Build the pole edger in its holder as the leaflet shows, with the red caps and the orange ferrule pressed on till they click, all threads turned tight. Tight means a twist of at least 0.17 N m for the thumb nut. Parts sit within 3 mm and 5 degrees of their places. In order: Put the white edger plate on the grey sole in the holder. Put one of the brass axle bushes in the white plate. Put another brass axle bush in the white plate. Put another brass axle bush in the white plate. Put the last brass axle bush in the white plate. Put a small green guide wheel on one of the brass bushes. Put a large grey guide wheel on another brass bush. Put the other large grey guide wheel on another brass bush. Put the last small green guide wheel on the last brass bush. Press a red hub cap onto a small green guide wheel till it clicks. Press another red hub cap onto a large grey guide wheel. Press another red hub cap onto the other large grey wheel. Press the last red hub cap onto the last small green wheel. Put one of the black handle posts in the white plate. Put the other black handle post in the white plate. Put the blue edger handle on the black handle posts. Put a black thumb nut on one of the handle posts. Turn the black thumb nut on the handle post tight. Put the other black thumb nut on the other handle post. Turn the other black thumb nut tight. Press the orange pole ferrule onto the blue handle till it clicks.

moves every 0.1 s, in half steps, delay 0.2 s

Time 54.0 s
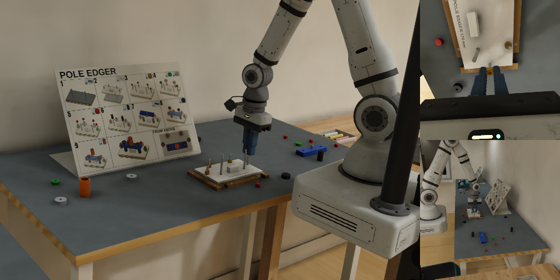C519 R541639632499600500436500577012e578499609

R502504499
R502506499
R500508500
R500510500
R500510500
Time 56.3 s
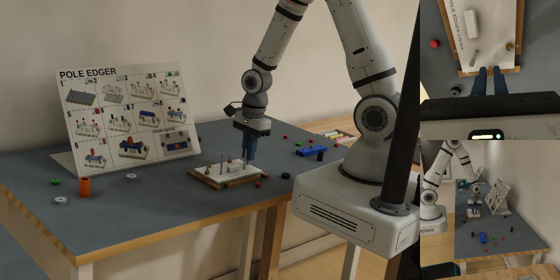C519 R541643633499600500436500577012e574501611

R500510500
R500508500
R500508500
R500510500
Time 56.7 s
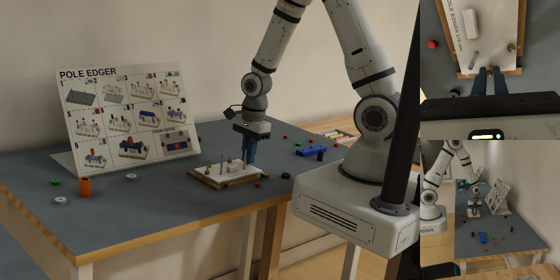C519 R541645632500600500436500577012e572502612

hold
hold
hold
R500500500502500499510
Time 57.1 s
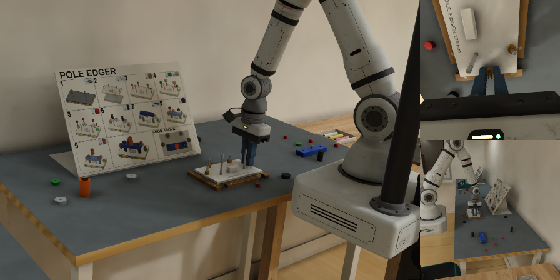C519 R541647633500600500436500577012e571503613

R500500500502500499509
hold
hold
R500494500
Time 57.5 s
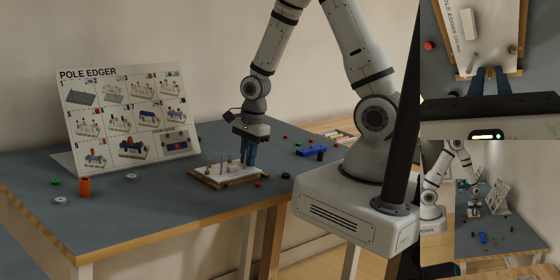C519 R541647633500600501436499577021e571503613

R500482500
R499460498
R499436498
R488424494498500501515
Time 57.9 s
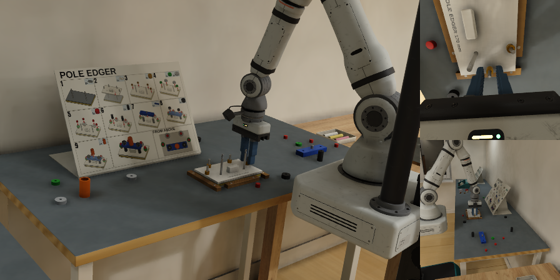C519 R541645633500600501436499577021e572502612

R469432487
R444454478497500503500
R419480470495500504500
R404498464495500504500
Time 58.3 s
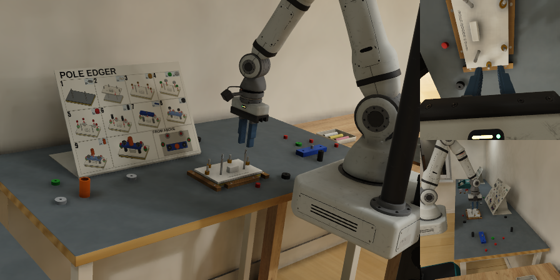C519 R536631631499600500436499577030e582496605

R398504459494500505500
R395506459495500507500
R398506459495500507500
R395508459495500507500
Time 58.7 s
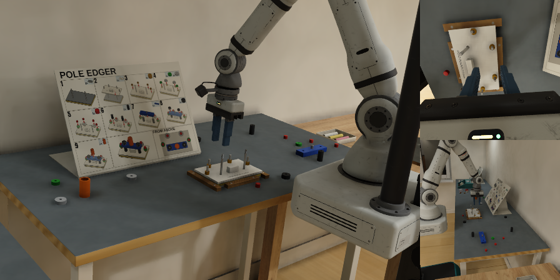C519 R517630623496600497436500577036e574499603

R395508459495500507500
R395506459495500507500
R396506460495500507500
R396506460495500507500
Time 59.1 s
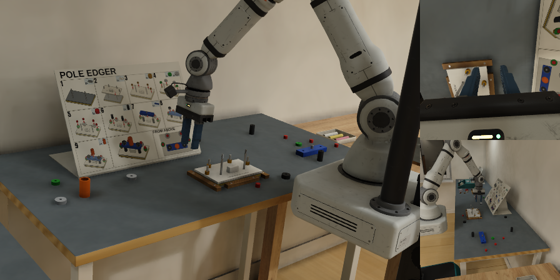C519 R495631615492600494436500577036e562505601

R395506459495500507500
R395506459495500507500
R396506460495500507500
R396506460495500507500
